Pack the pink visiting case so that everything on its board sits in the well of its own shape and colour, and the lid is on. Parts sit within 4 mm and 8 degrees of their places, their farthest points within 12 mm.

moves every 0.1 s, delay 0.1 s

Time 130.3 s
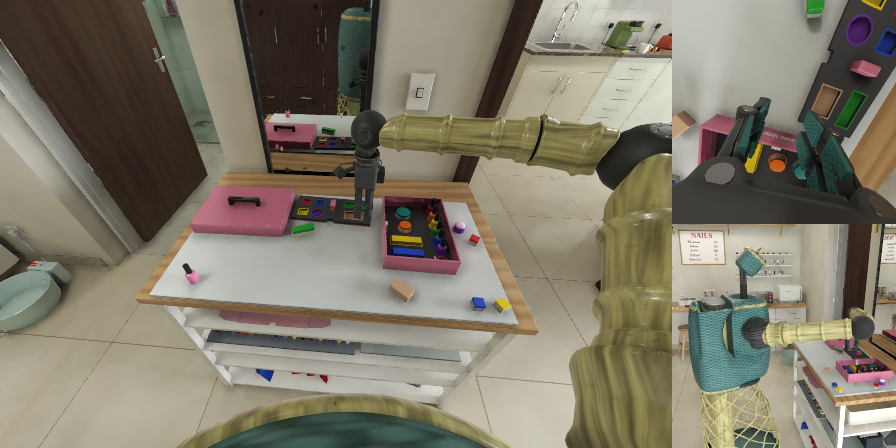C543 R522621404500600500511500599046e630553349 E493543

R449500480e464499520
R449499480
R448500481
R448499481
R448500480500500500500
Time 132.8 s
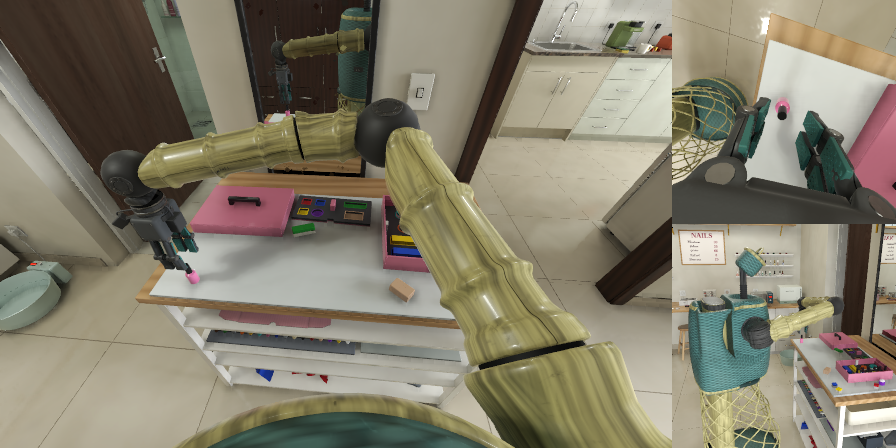C543 R408623363500600500511500599046e526549367 E493543

hold
hold
hold
R501500500
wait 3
R499503500
R498507499
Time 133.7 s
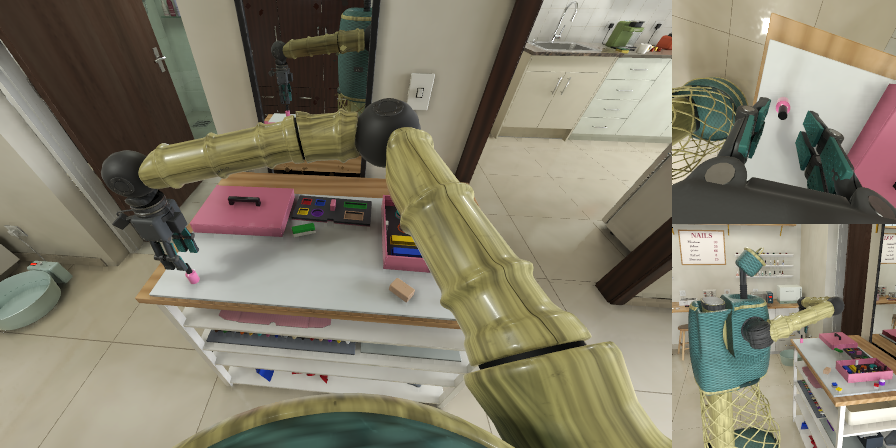C543 R408623363500600500511500599046e527549367 E493543

R499513499
R499516499
R500515499
R500512500
R500507500
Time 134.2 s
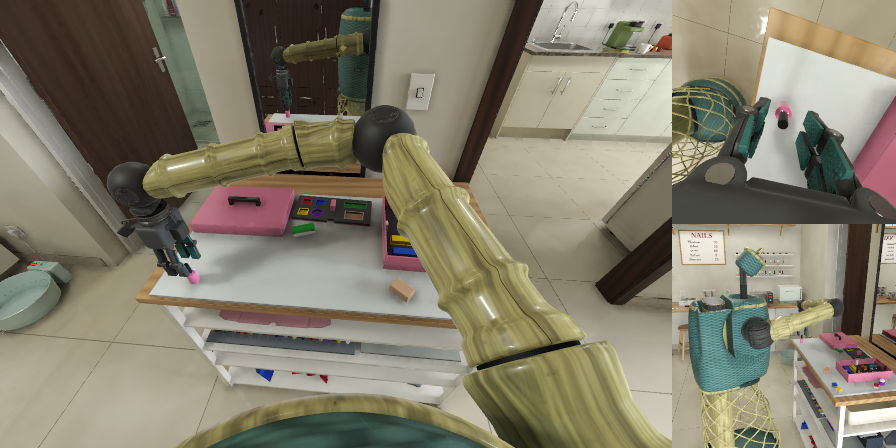C543 R408630363500600500511500599046e525552368 E493543

R500504500
hold
hold
R500500500500500500461
hold
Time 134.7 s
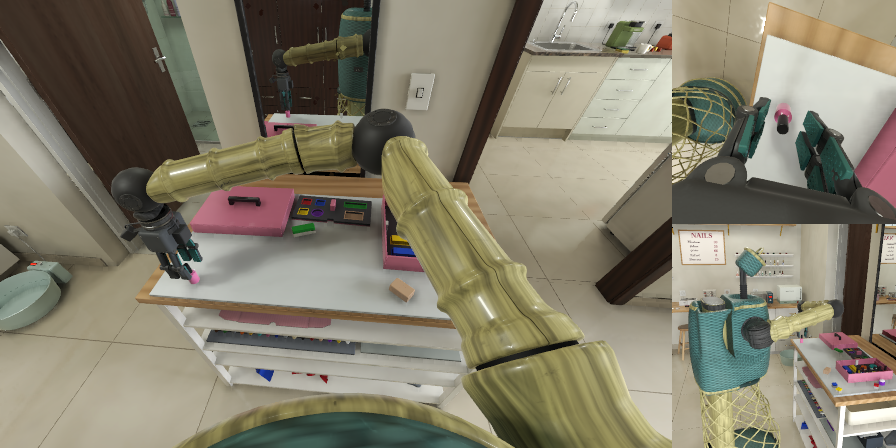C543 R408632363500600500511500599046e525554368 E493543

hold
hold
hold
hold
R500499499500500500497
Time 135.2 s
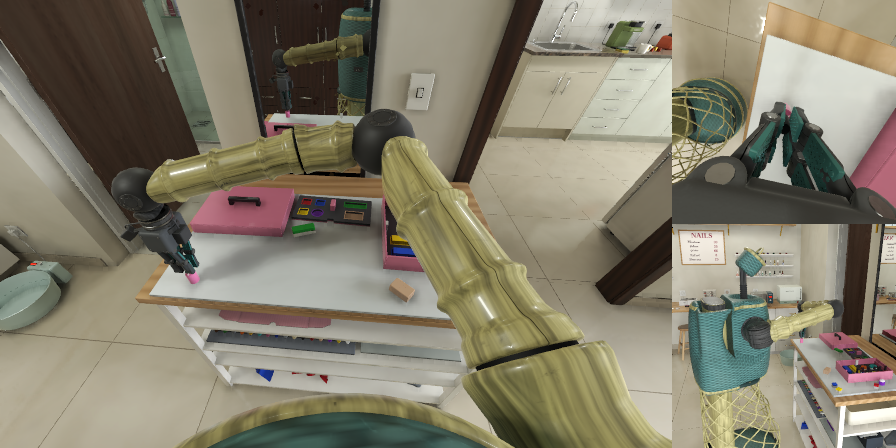C543 R408632363500600500511500599009e525554368 E493543

hold
hold
R500500500
hold
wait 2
R501494500
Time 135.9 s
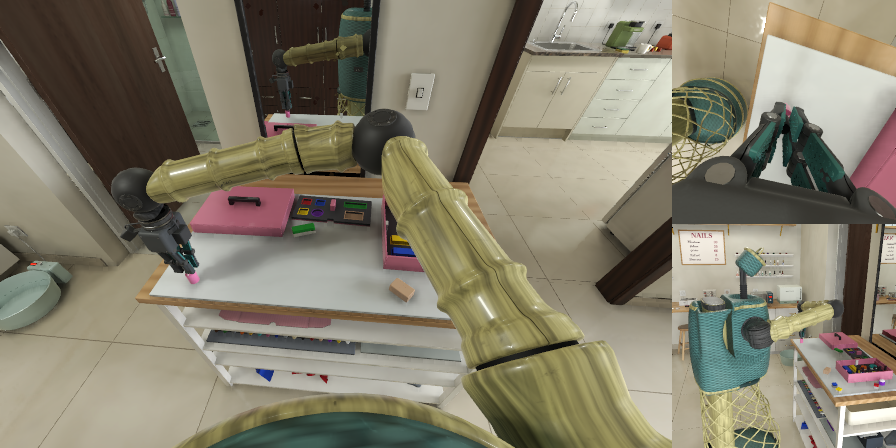C543 R408632363500600500511500599009e525554368 E493543

R502487500e503496500
R509478501e511490501
R518471501e519485502
R531470503
R542474503
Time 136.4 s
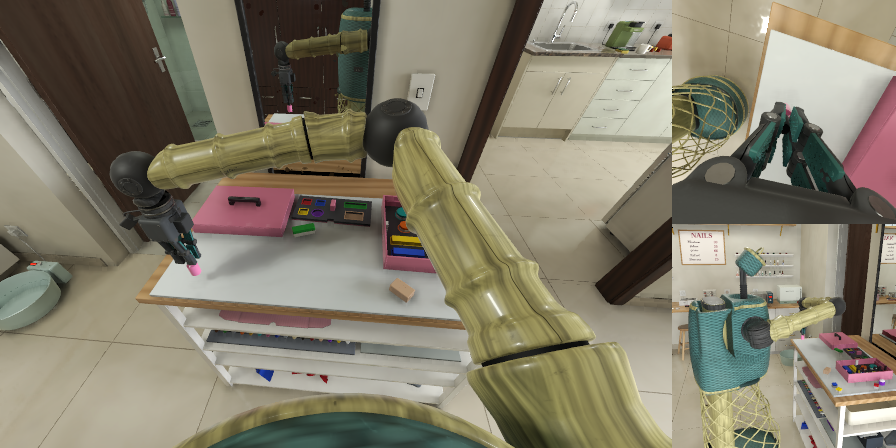C543 R413622363500600500511500599009e530550368 E493543

R549481504
R552487504
R554491504
R554494504e554498500
R554497504e553501498
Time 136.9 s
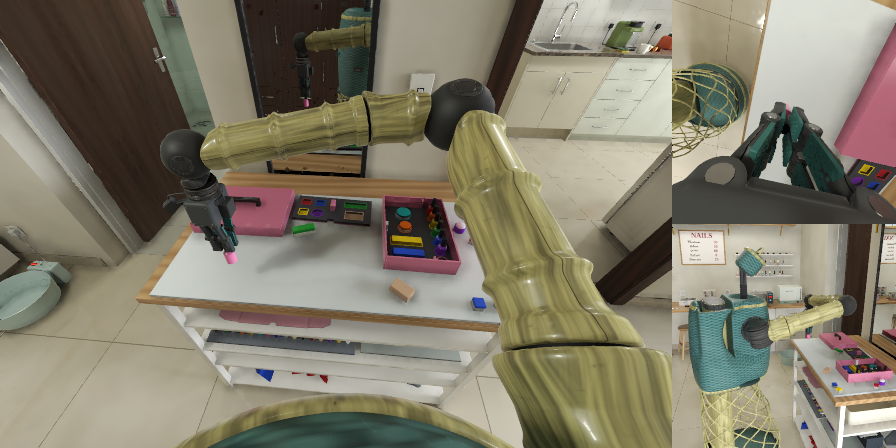C543 R440614365499600500511500599009e557542369 E493543

R555500505e554502496
R555500504e554501493
R555500504e553500490
R554500504e553502488
R554500504e553504486
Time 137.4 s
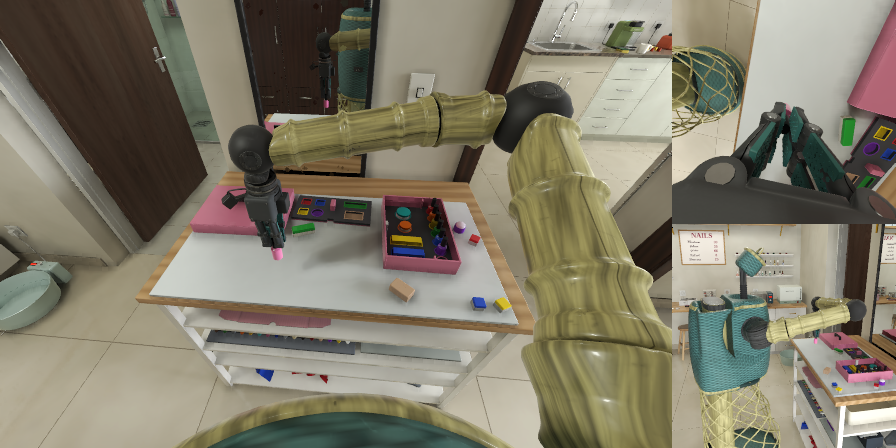C543 R470613367499600500511500599009e586542366 E493543

R554500504e552505484
R554500504
R554500504
R554500504
R554500504e548508474
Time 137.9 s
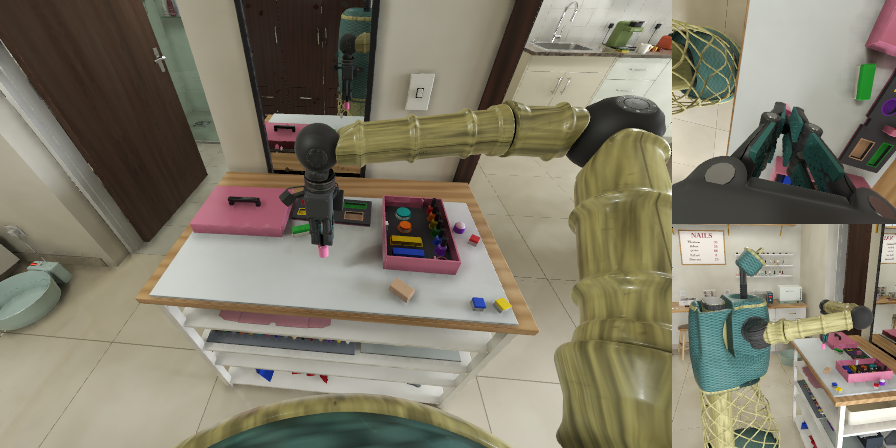C543 R499613369499600500511500599009e615545356 E493543

R553500504e548510472
R553500504e546511470
R553500504
R553500504
R553499504
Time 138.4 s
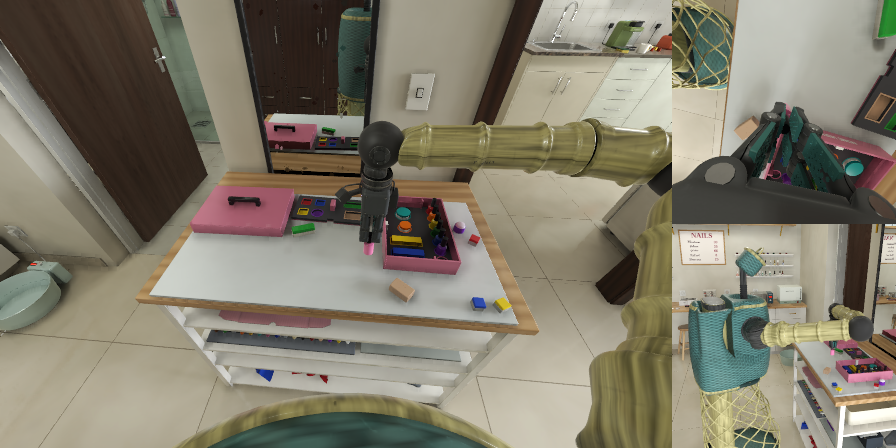C543 R528613370500600500511500599009e641550339 E493543

R553499504
R553500504e536513462
R553500504e534514461
R553500504e531515461
R552500504
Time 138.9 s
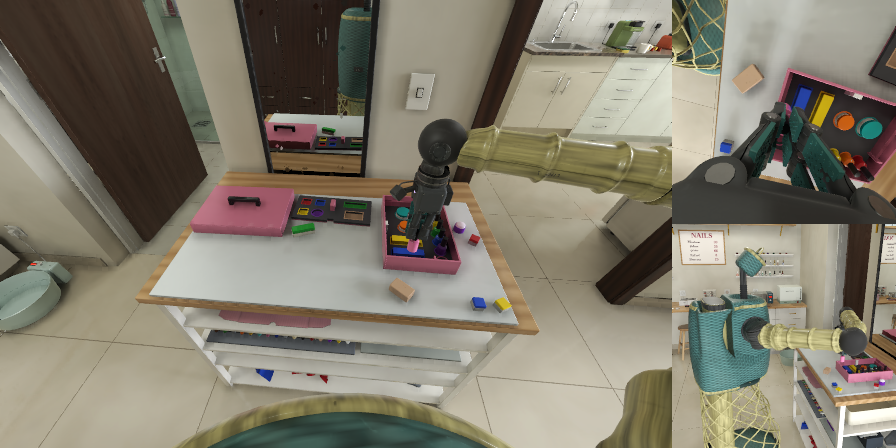C543 R558613372500600500511500599009e662556318 E493543

R550502504
R541508504
R530514503
R516521502
R505524500
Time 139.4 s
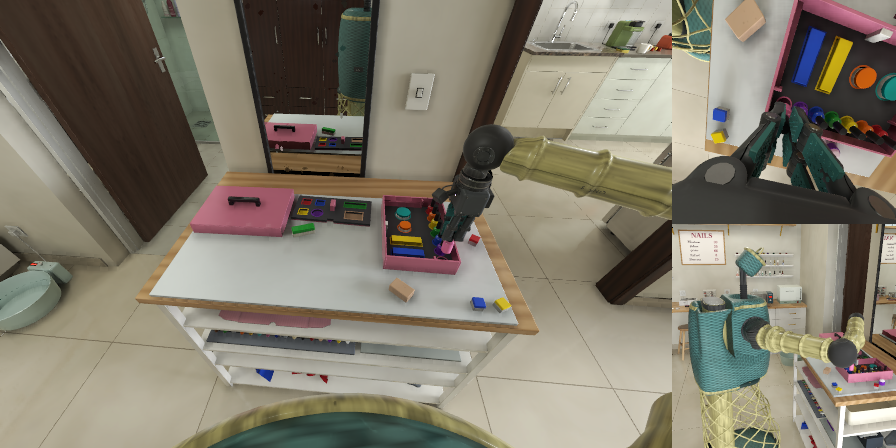C543 R579617374500600500511500599009e673562300 E493543

R499520499
R499513499
hold
R499501500
hold
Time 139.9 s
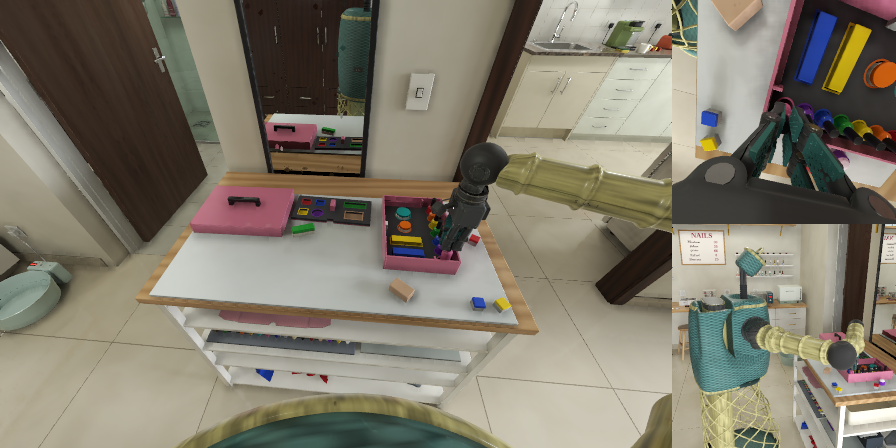C543 R581626374500600500511500599009e674564299 E493543

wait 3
R499499500
hold
R499499500
hold
hold
R499500500
R498503500
R498505500
R498505500
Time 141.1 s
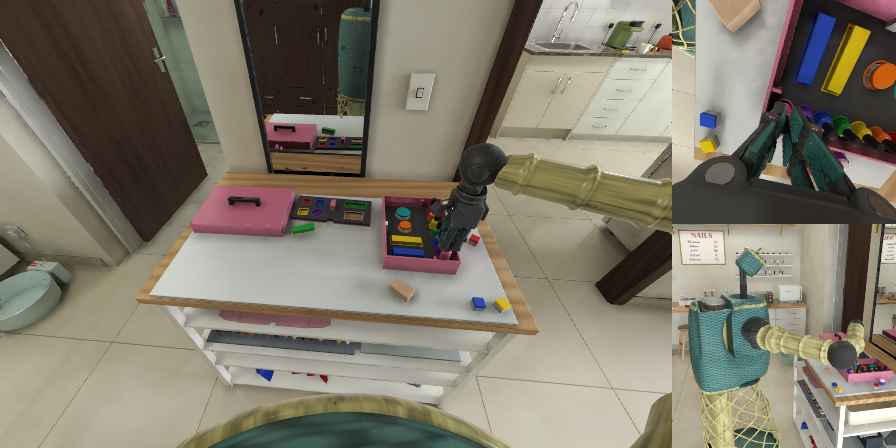C543 R580627374500600500511500599009e674564300 E493543

R499504499
R499505499
R499505500
R500505500
R500505500
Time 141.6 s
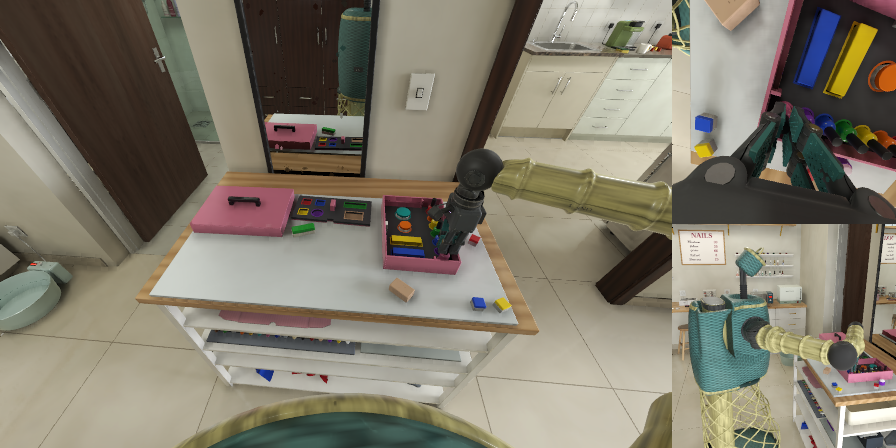C543 R580629374500600500511500599009e674565300 E493543

R499504500
R499503500
hold
hold
R500500499500500500511
hold
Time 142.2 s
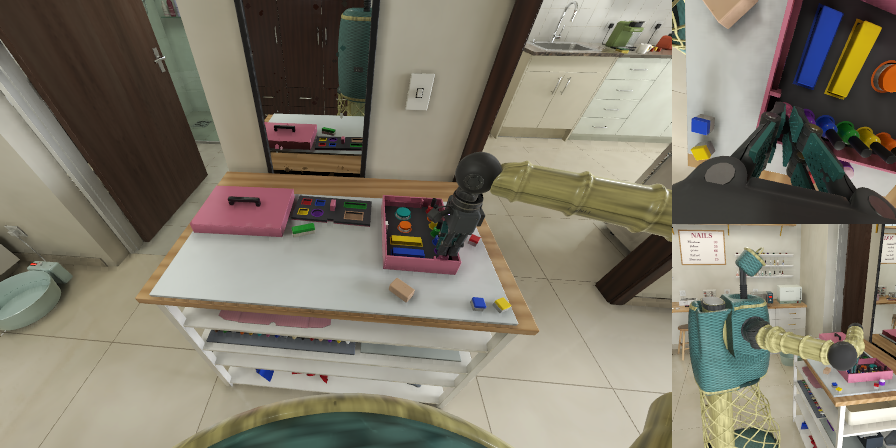C543 R580631374500600500511500599009e674565300 E493543

hold
R499499500
hold
hold
hold
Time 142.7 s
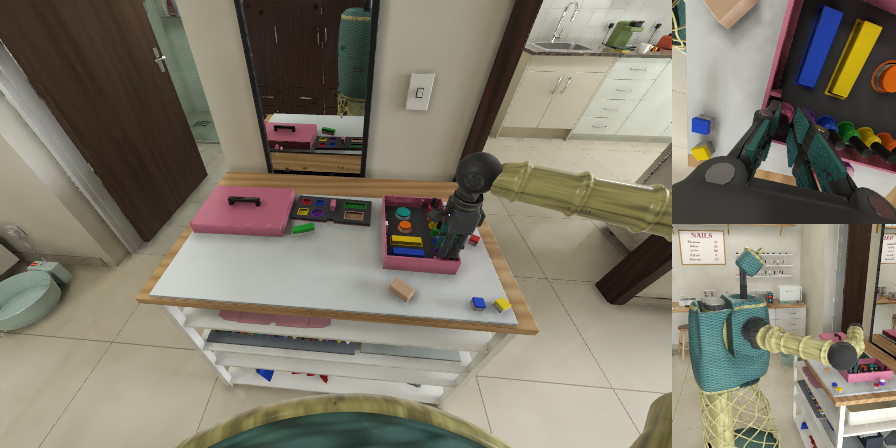C543 R580631374500600500511500599020e674565300 E493543

hold
R500494500
R499487500
R495481503500498500500
R489478507500495500526e494495511
R481483514500490500500
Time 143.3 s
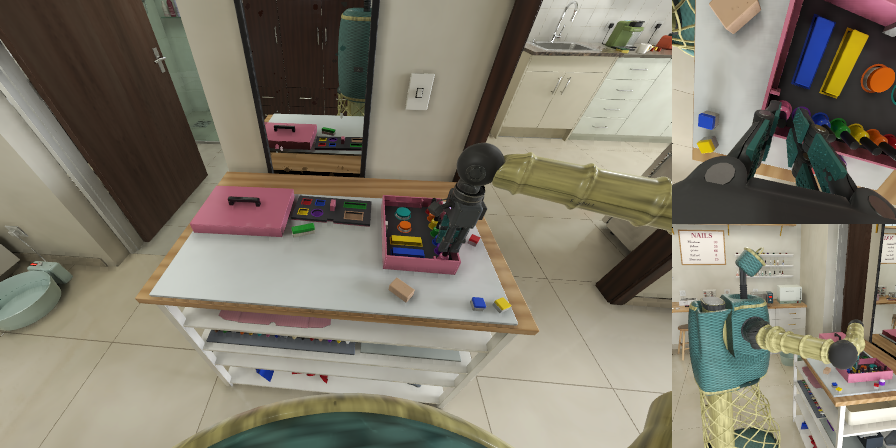C543 R579625375500600500509500600020e673564301 E493543

R473490521499485500500
R467495525499482500500
R465498526500481500500
R466500525501481500500
R466500525501481501500
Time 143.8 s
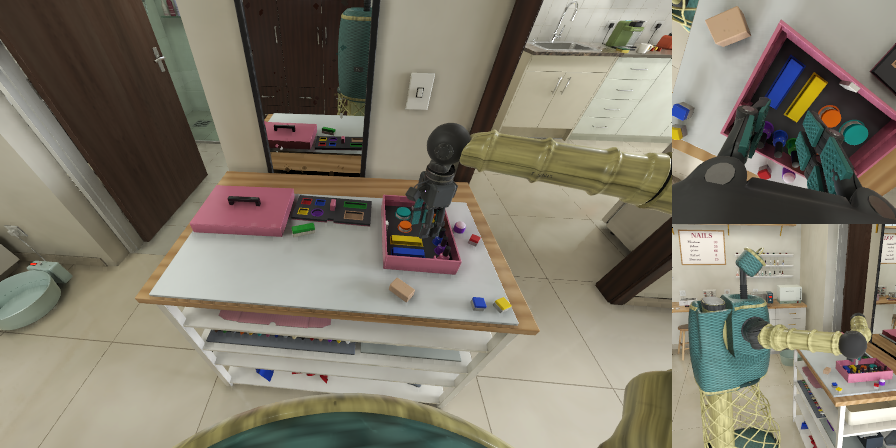C543 R565621385500600499482501598046e663559317 E493543

R466500525500481501500e473498532
R466499526500481500500e471499532
R466500526501481500500
R466500525501481500500
R466499525501481501500
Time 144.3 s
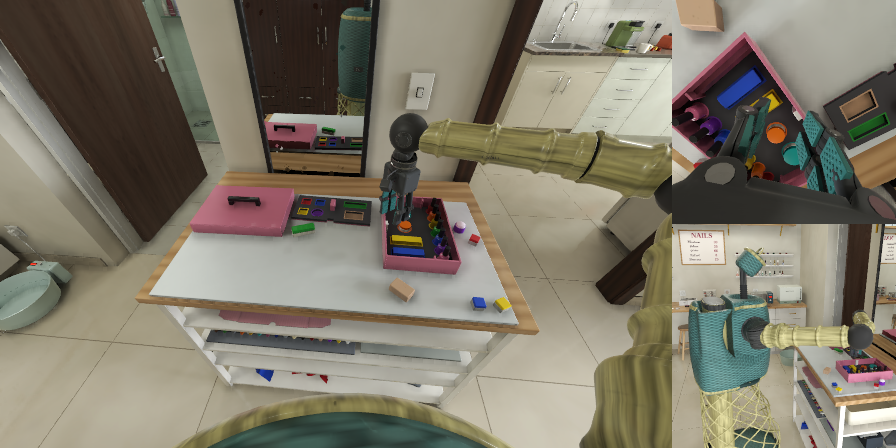C543 R545621401500600499446501584046e647557335 E493543

R466499526501481501500
R466500526501481500500
R466500525500482500500
R466500525500482500500
R466500525501481500500e465504522
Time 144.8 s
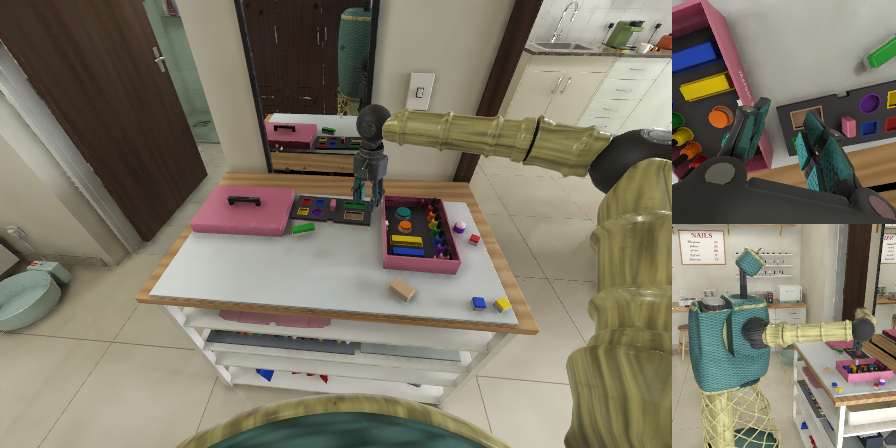C543 R527621416500600499420501560046e629555350 E493543

R466501525501481500500
R466504526501481501500
R467507525501482501500
R469510523501483500500
R474515520501485500500
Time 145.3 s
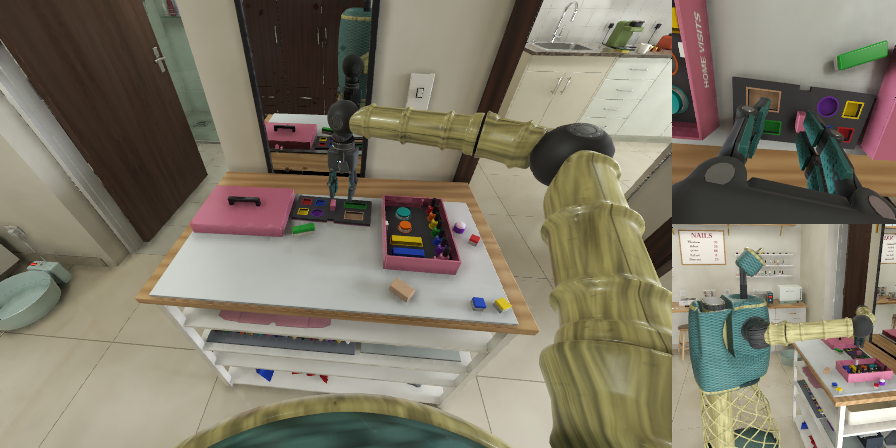C543 R509623430500600499404500528046e609558361 E493543

R481519515501489500500
R490517508501494500500
R497512503
R499506500
hold
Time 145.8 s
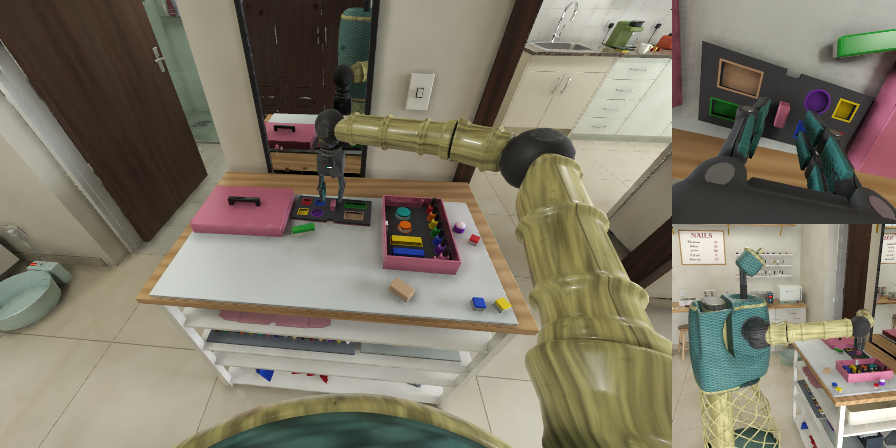C543 R502631435500600500401501514046e599562366 E493543

hold
hold
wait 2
R501503500
R502507500
R501513500
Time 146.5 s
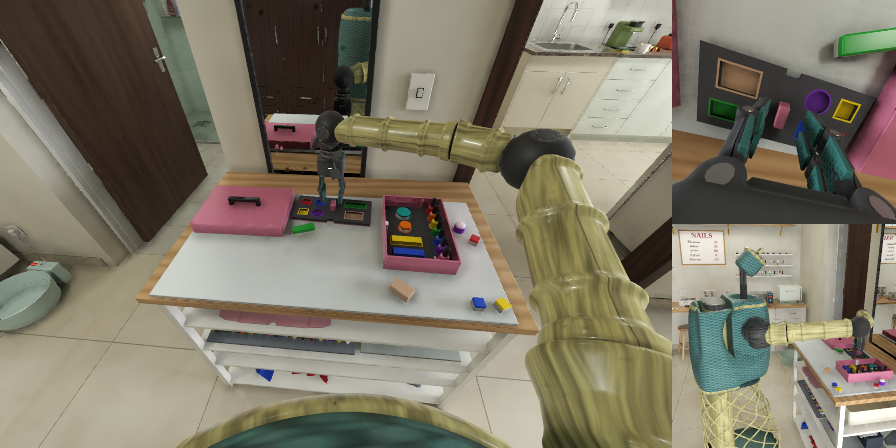C543 R502632435500600500401500514046e599562366 E493543

R500516500
R500515500
R500512500
R500508499
R500505499
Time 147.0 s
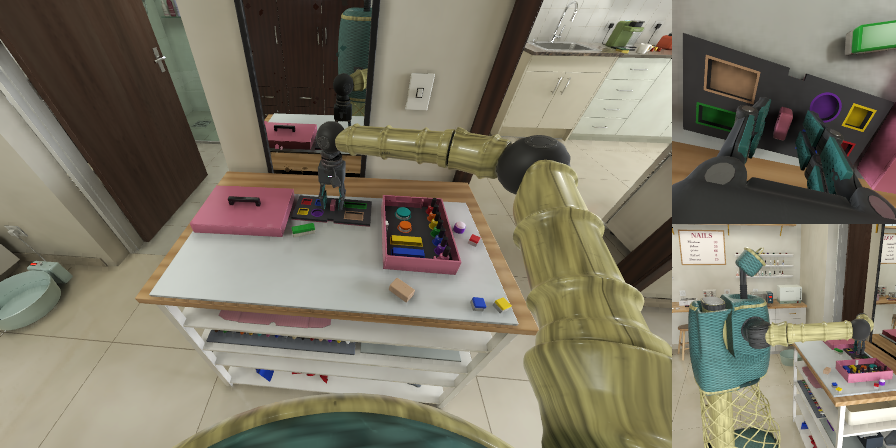C543 R503639435500600500401500514046e599565366 E493543

hold
hold
R499499500500500500463
hold
hold
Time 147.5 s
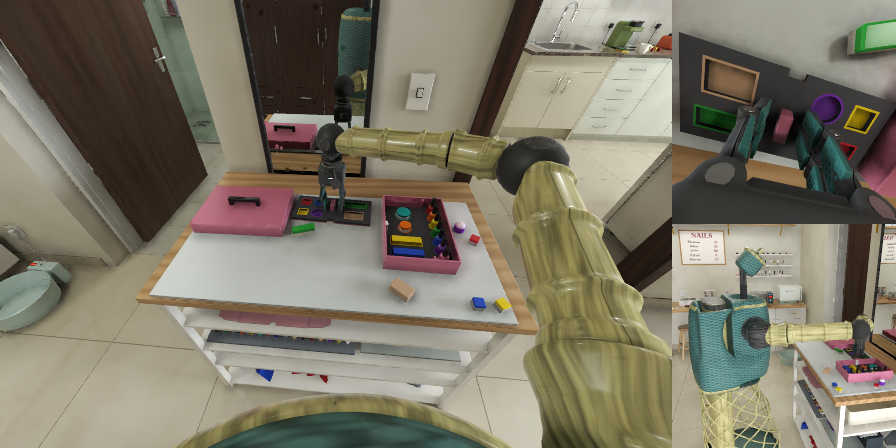C543 R503640435500600500401500514036e599566366 E493543

hold
hold
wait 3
R500494500
R500487500e502497499
R500475499e502494499
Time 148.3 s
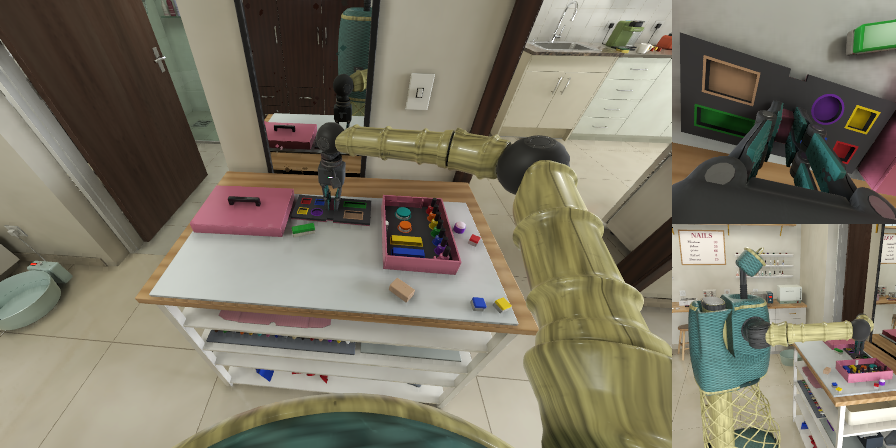C543 R503639435500600500401500514016e599566366 E493543

R501467499500501500500e501487499
R504465498500504500500
R509471495500507500500
R515480491500511500500
R521487489499516500500
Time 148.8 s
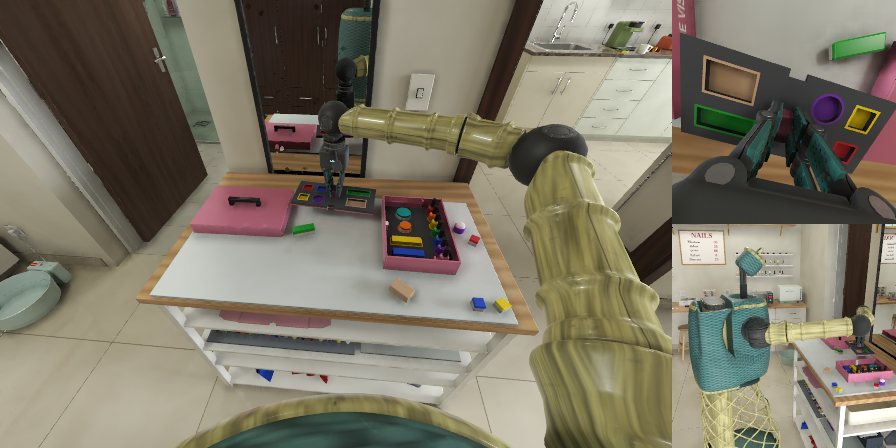C543 R506624434500600501402500522016e602560365 E493543

R523491487499518500500
R524495487500518500500
R524497487500518500500
R523497487500518500500
R523498487499518499500
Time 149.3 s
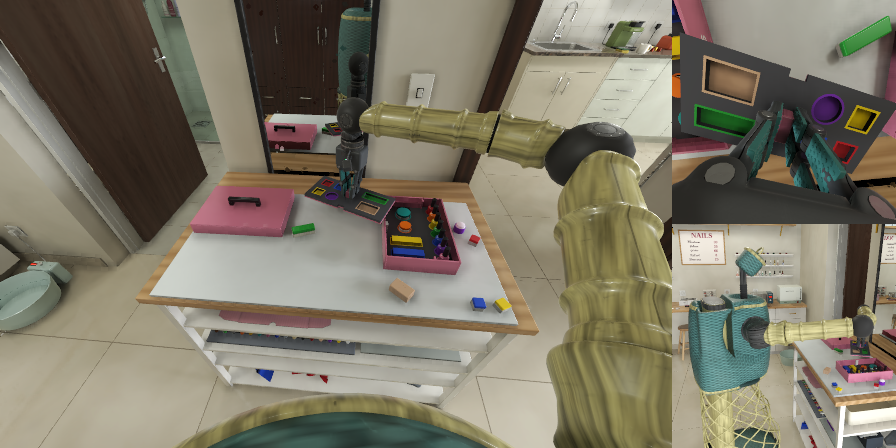C543 R518621427500600500415499553016e615556358 E493543

R523499486499518499500
R523500486500518500500e523502487
R523499487500518500500e524504486
R524499487500518500500e522501486
R523499487500518500500
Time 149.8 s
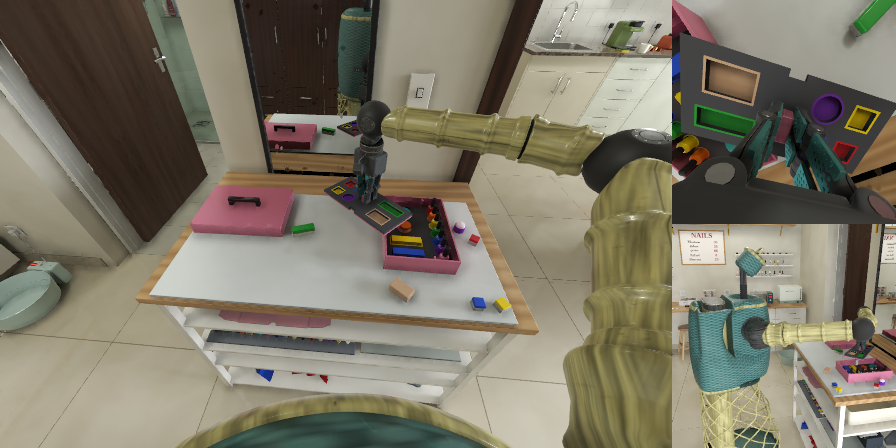C543 R531620419500600500438500579016e627556351 E493543

R523499487499518500500
R523498487499518500500
R523499487500519499500
R523499486500518499500
R523499487500518500500
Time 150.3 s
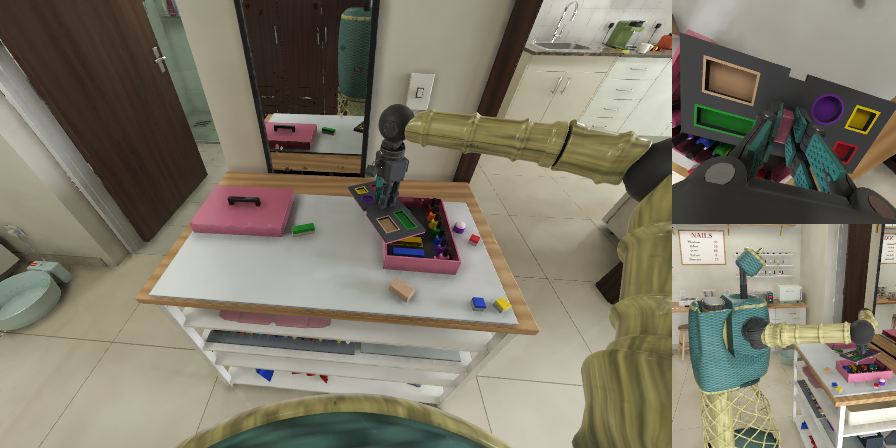C543 R542620413500600500466500594016e639555343 E493543

R523499487500518500500
R523500487499517500500
R521500488499517500500e518506484
R518501490500514500500e515506486
R514503492500511499500
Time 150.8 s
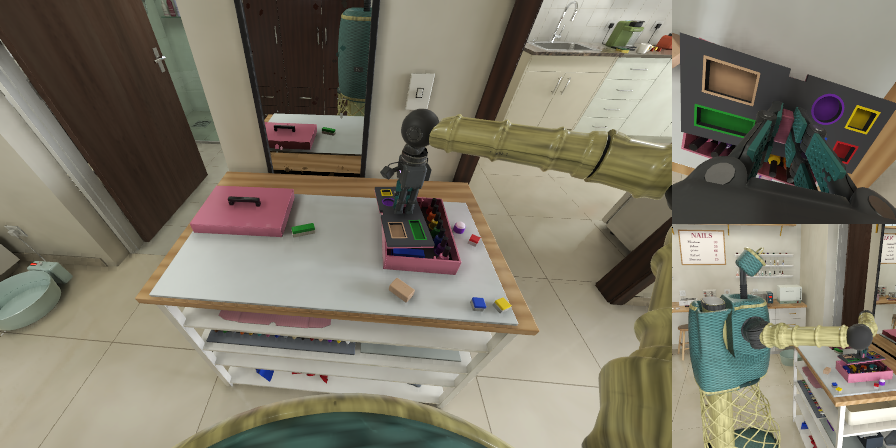C543 R556621405500600500502500600016e649556333 E493543

R508504494500507499500
R504504497500504500500
R502503498
hold
R499499500
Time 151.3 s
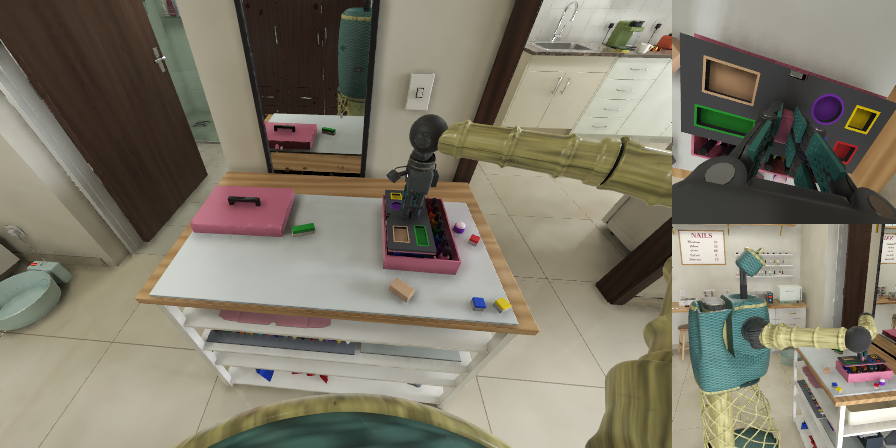C543 R559623403500600500511500599016e653557329 E493543

hold
hold
hold
R500499499499501498500
R500500499497501496500
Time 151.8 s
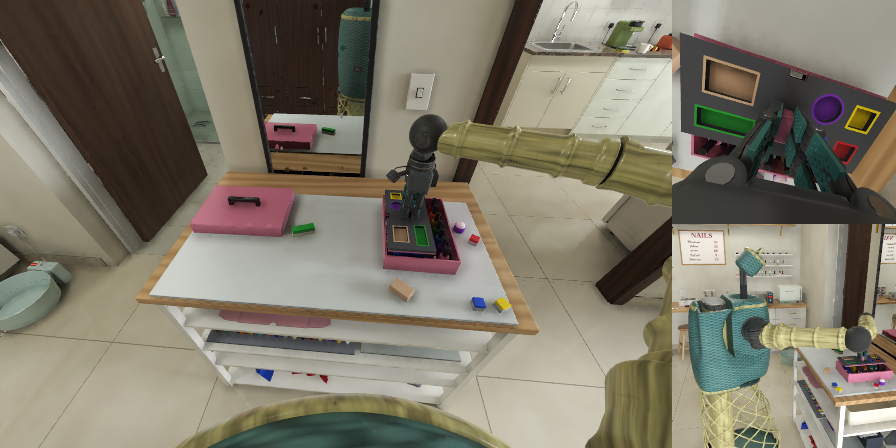C543 R559623403500600500511500599016e653557329 E493543

R499502499496500495500
R499504499497499495500
R500504500499500496500
R500503502
R499503502502500500500
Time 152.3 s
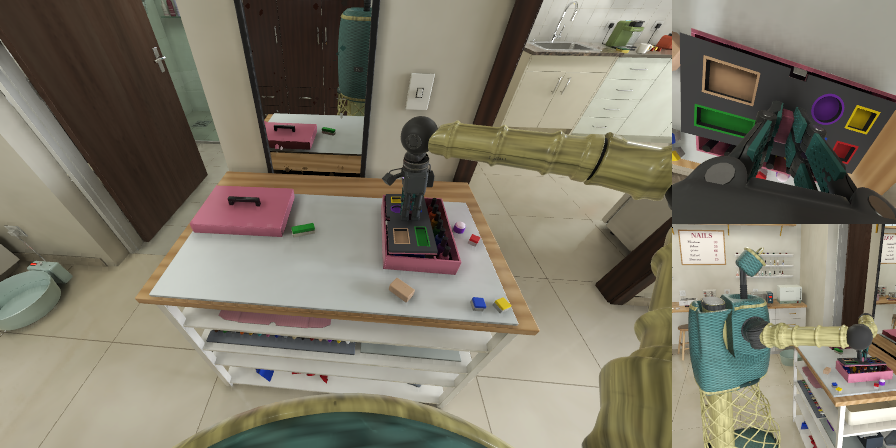C543 R559625403508600495512504599016e649556333 E493543

R499503501503499500500
R498503499503500500500
R496503499502500501500
R497503499501500502500
R499504499500500503500
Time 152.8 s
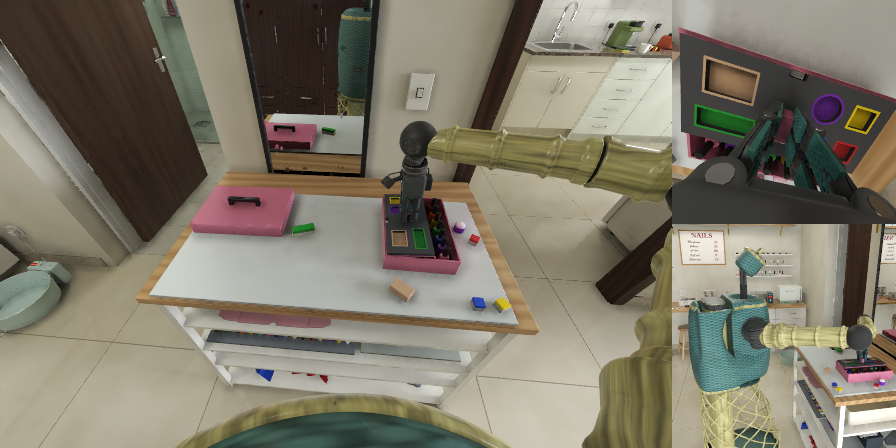C543 R559627404507600499512500599016e650557333 E493543

R499505499500500503500
R500505499500500503500
R500504499501500503500
R500504499501500503500
R500504500
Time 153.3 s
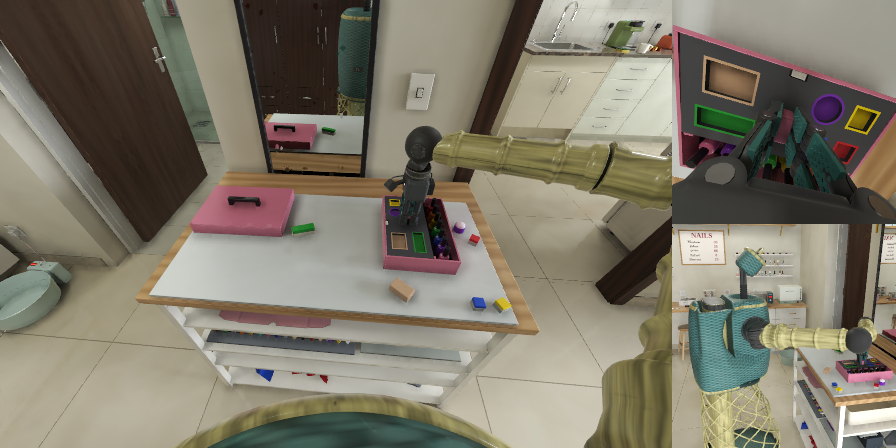C543 R559630403501600500512500599016e652559331 E493543

R500504500
hold
R499500500500500500500
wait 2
R500500500500500500510
R500500500500500500507
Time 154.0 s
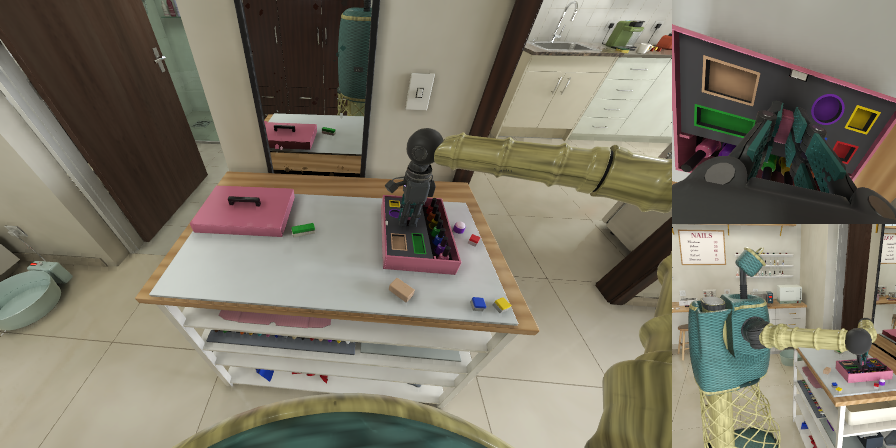C543 R559631403500600500512500599016e653560330 E493543

hold
R499499499
hold
hold
hold
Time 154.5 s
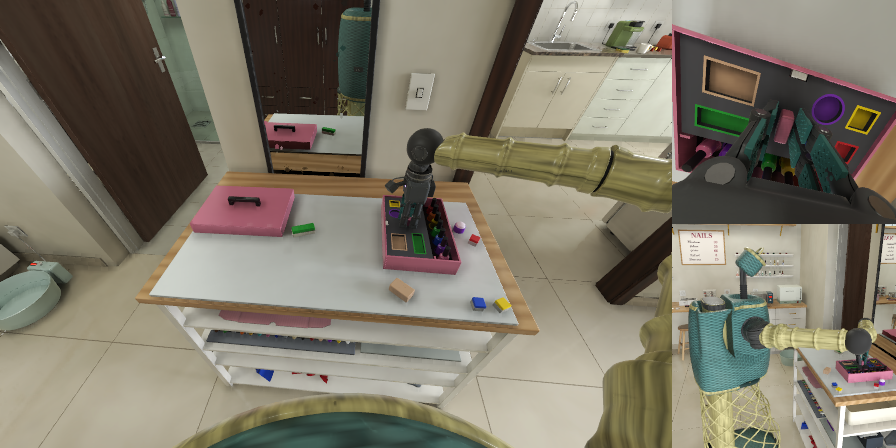C543 R559631403500600500512500599023e653560330 E493543

hold
hold
R500494500
R500488500
R501481497
R503478493500500500527
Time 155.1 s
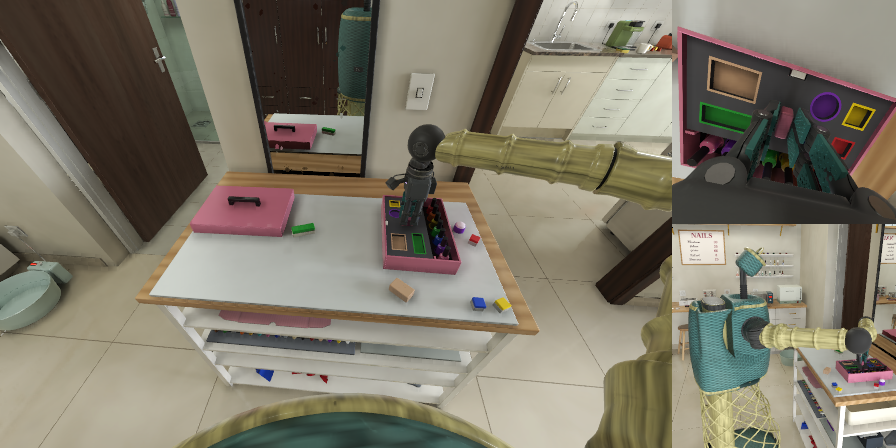C543 R560628403500600500512500599023e653559330 E493543

R509481481e513499485
R516489469
R522495459
R525498454
R525499452
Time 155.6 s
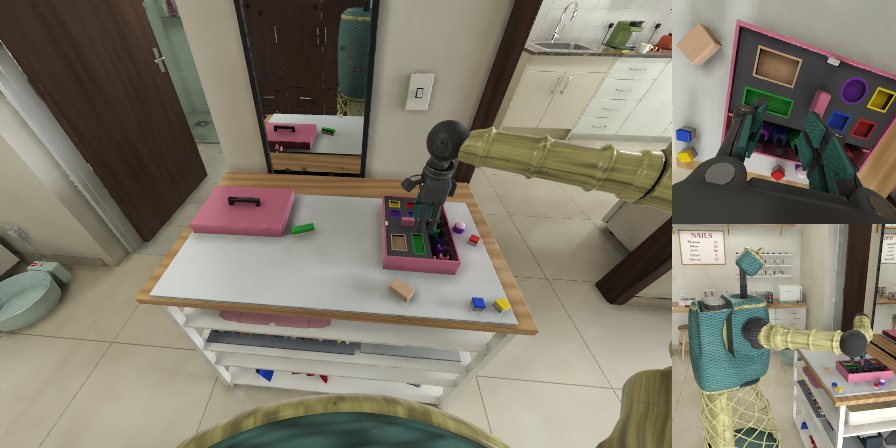C543 R566621391500600500512500599050e662559319 E493543

R525500452
R525501452499499499500
R525502452e524516454
R525503452
R525507453
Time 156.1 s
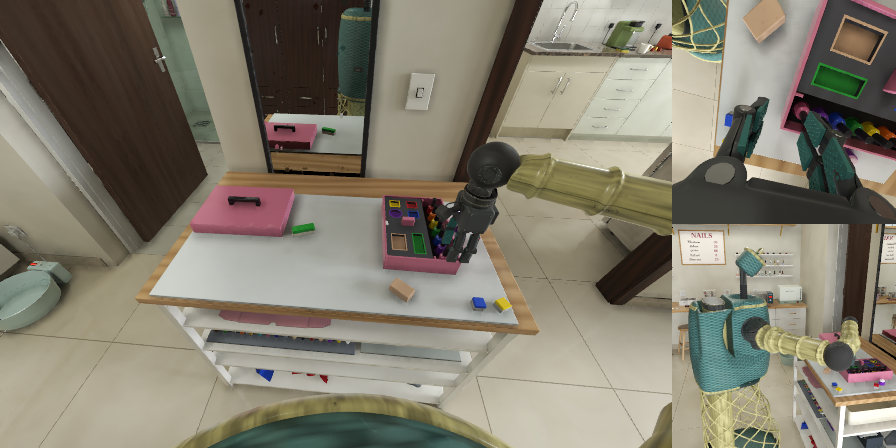C543 R581621362500600501511499599050e676564294 E493543

R524513456
R521518460499500500500
R515522470
R509523481
R504519491
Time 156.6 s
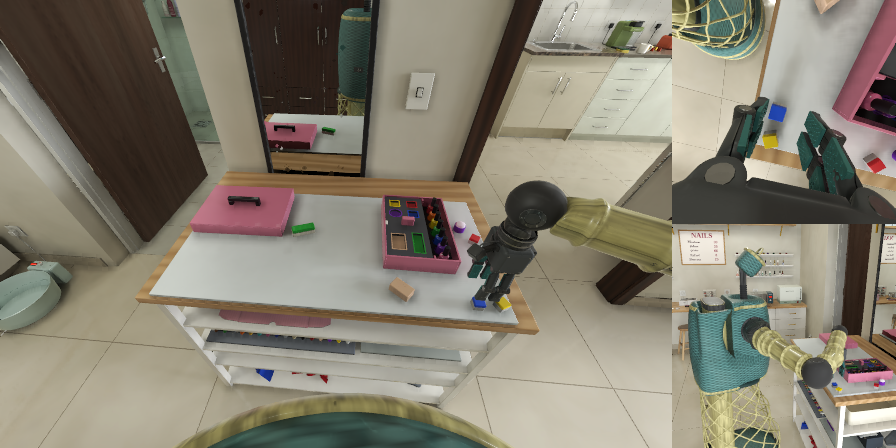C543 R591630342500600500511500599050e685574269 E493543

R502513496
hold
hold
R499500500
hold
hold
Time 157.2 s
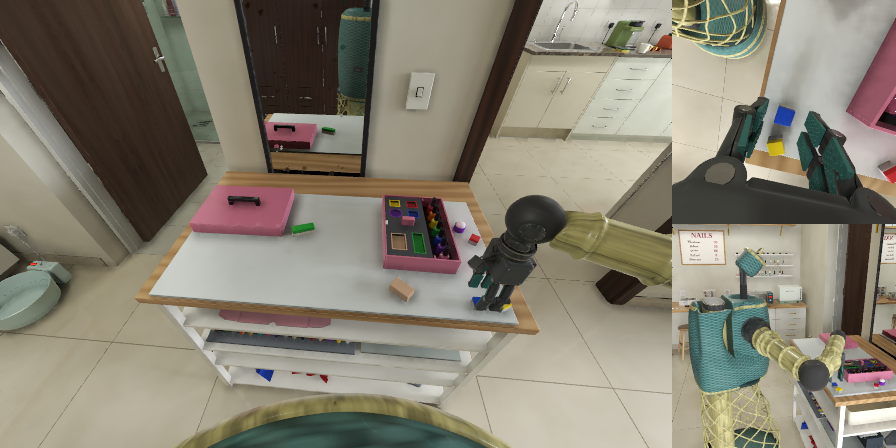C543 R592634340500600500511500599050e685575265 E493543

hold
R499503501500501500500
R499508501500502500500
R500512500500502500500
R500514500
R499511500
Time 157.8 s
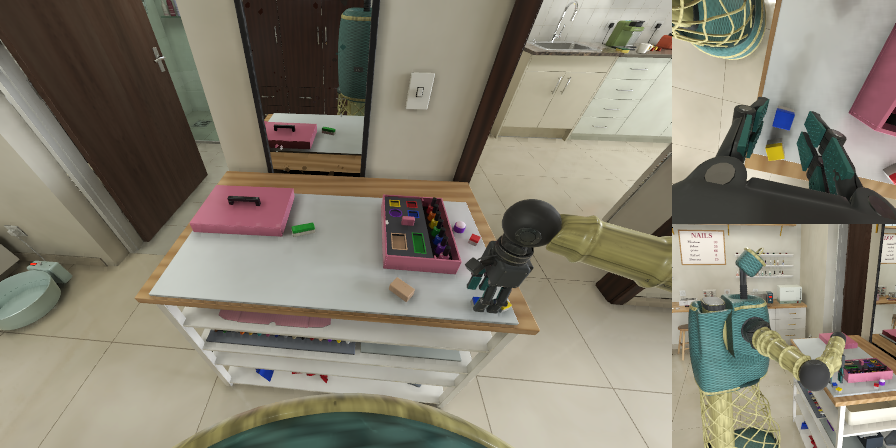C543 R592638340500600500513500599050e685576266 E493543

R499506500
hold
hold
R500500500500500500470
hold
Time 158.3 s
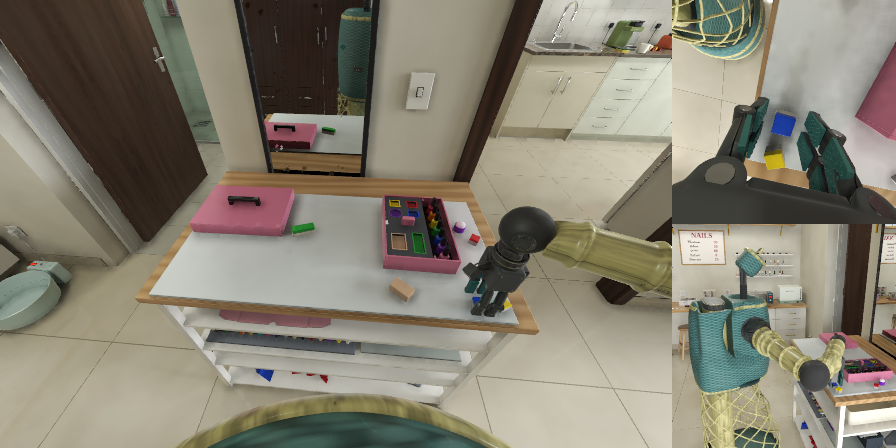C543 R592641340500600500513500599050e685576266 E493543

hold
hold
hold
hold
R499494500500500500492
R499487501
